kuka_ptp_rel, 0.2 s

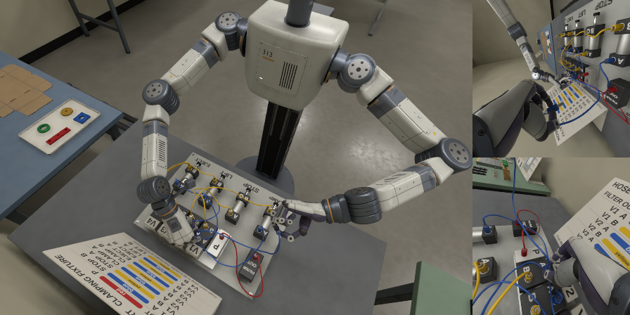R joints 69 18 -82 54 106 -49 -22, 649 0 84, -25 24 -94, 64 76 2, 2, tips 17 33 124, 16 56 126, 7 45 63, -11 43 55, -22 42 51. L joints 48 68 -50 109 112 -37 -109, 575 221 256, 81 -24 -53, 28 96 0, 3, tips 18 -33 107, 18 -56 109, 7 -45 62, -10 -43 55, -22 -42 50. Torso joints 764. Base. Camera 814 210 897, -51 -26 -82, -50 87 3

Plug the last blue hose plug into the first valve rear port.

R: PTP_REL {A1 0.42, A2 1.42, A3 -2.05, A4 2.69, A5 0.68, A6 1.59, A7 1.27}
R: GRIP(0.0)
R: SET_thumb({thumb_x -1.1, thumb_y 0.7, thumb_z -0.8})
L: PTP_REL {A1 -0.23, A2 0.00, A3 -0.01, A4 -0.04, A5 0.09, A6 0.15, A7 -0.27}
L: GRIP(0.0)
SET_torso({t1 1.6})
